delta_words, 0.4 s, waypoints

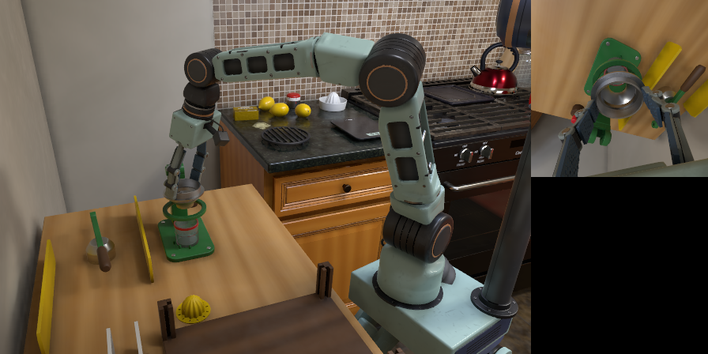R -182 444 888, -25 96 14, -48 0 -88, 76. Base. Camera 618, 0 43 90, 100 -1 0

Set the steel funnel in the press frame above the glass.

R left 2 down 1 away 1 tipaway 0 close 8 B500500501
